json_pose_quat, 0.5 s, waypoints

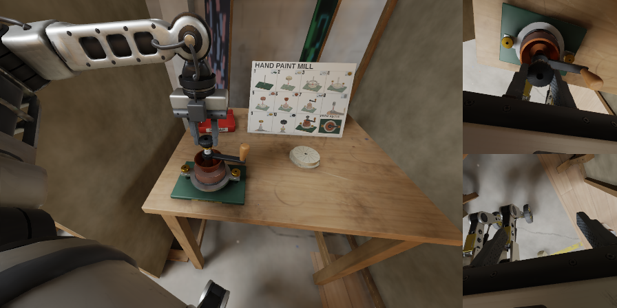R 269 -380 155, 0 0 -100, 0 -100 0, 110. L 374 226 176, 0 0 -100, 35 -94 0, 36. Base. Head 25 42. Camera 115 35 412, 67 31 -67, 42 -91 0
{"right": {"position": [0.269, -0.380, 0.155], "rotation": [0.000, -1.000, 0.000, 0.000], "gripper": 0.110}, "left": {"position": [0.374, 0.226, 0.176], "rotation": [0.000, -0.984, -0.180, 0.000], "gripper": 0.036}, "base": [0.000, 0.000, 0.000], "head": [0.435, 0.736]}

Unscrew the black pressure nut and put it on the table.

{"right": {"position": [0.270, -0.379, 0.155]}, "left": {"position": [0.375, 0.226, 0.178], "rotation": [0.001, -0.722, -0.692, -0.001], "gripper": 0.024}, "head": [0.434, 0.736]}
